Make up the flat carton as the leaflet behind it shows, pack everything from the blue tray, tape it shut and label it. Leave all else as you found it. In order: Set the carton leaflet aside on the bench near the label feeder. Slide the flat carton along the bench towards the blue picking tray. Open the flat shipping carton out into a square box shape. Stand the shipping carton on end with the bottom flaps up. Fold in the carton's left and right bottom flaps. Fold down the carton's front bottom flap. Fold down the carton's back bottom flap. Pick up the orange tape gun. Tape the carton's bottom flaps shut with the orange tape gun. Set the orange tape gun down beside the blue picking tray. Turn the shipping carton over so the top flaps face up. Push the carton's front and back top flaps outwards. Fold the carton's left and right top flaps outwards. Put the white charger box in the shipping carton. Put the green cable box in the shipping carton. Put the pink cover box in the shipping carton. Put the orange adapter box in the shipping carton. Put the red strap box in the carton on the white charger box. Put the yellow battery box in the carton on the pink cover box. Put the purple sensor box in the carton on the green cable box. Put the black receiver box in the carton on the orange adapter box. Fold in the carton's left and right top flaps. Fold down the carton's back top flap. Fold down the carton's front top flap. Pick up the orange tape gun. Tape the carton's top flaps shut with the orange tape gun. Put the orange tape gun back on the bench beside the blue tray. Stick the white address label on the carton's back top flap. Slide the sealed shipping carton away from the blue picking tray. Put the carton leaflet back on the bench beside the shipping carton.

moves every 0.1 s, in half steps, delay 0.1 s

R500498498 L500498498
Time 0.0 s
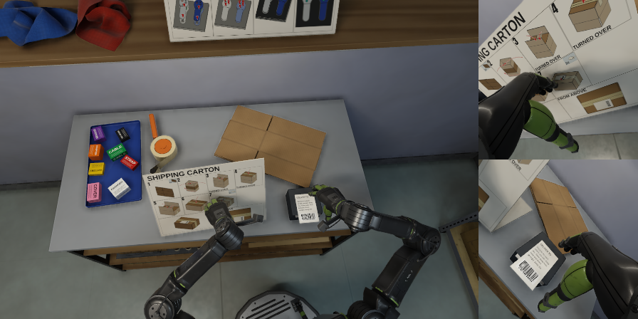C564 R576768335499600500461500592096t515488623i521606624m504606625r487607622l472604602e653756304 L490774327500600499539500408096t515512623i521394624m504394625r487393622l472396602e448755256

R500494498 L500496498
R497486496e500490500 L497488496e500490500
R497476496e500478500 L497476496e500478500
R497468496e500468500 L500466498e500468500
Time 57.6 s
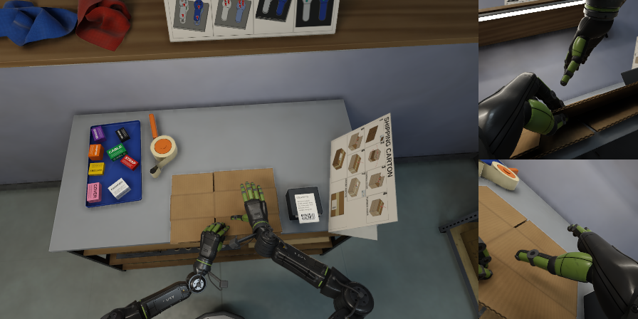C564 R513787339493594533481466592065t587566590i526643598m504651604r484641601l463623585e585744257 L492799324548547574501584446000t515467624i521455624m505453623r487452622l473451609e404780239

Rt473535485i501501499r499503498
Rt484510498
R500498488500498500500t492503501r500502498
R507502452493494497500t495502501 L499494496
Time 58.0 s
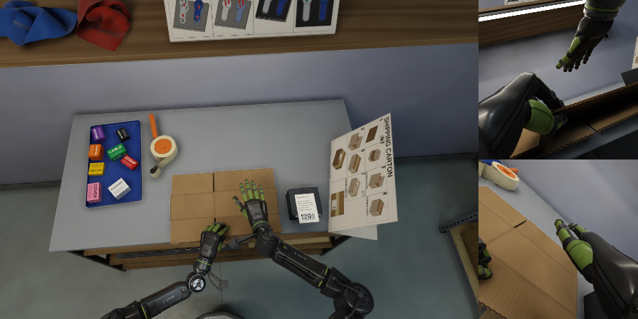C564 R513787339493594533480466592032t559601575i527644597m505653602r483644599l460623585e586744256 L492799324548547574501584446000t515467624i521455624m505453623r487452622l473451609e404780239

R515506419487488494500 L501492494
R519508404485486494500 L501492494500498500500i498511495m500505497
R518510402485486494500t499501498e541474460 L501492494
R516510403483486494500e539472460 L501492494
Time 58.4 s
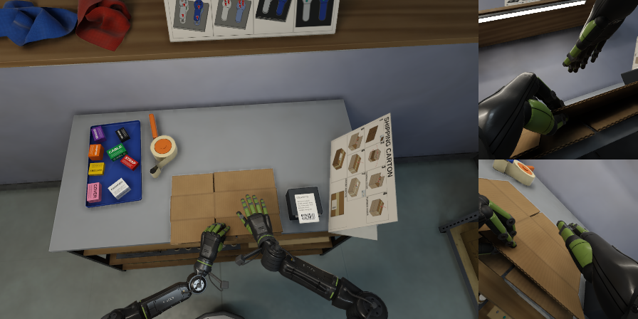C564 R518789317494597522469477592030t555603575i527644597m505653602r483644597l460623585e595740248 L492798323547547575502584446000t516467624i524455624m504453623r488453622l473451609e405781238

R515508405483486494500t500501499e535476459 L499492496500498498500
R514510403483486494500e532476457 L499492496
R516510403485486494500 L503492493
R517510405485486494500 L503492493
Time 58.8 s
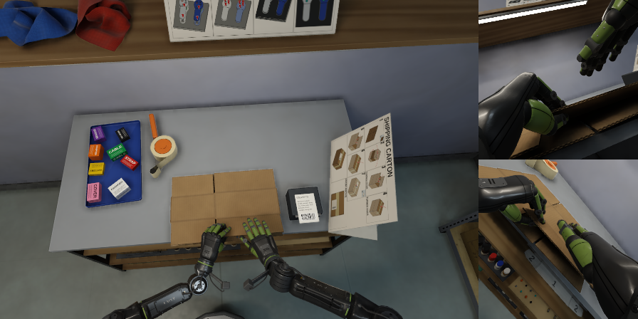C564 R522792296497599510459489590030t556604574i527644597m505653602r483644597l460623585e602735238 L493797323547547575503584446000t516467624i524455624m504453623r488453622l473451609e405781238

R517508405483486494500 L501492494
R515510407483486494500 L499492494500498500500
R509514418487488496500 L499496494i495511494
R491528451494492499500 L501500496
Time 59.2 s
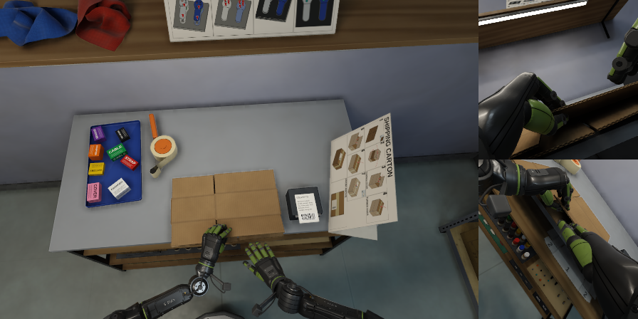C564 R525795277500600500450500587030t556604574i527644597m505653602r483644597l460623585e607730228 L493796322546547575503584446000t516467624i523455624m504453623r488453622l473451609e405781238

R472542488502496502500 L502506498
R454556521507500505500 L500514498
R450556533511502507500 L498516498e505500503
R467532521 L498508498
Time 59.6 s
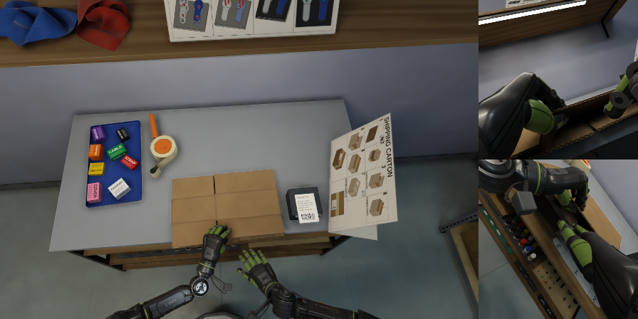C564 R516807281496600505450494586030t556604574i527644597m505653602r483644597l460623585e602740235 L494799322546547575503584446000t516467624i522455624m504453623r487453622l473451609e406781238

R489508506t501500500
hold
hold
Rt497501500
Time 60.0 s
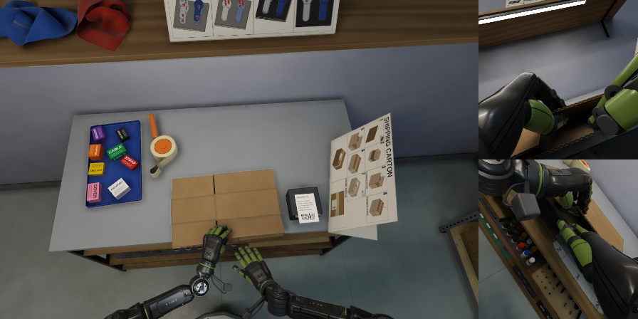C564 R516807282496600506450493586030t557603574i527644597m505653602r483644597l460623585e601742235 L494799322546547575503584446000t516467624i522455624m504453623r487453622l473451609e406781238

hold
R496496499 L498498498
Rt501500500 Lm501505496
hold
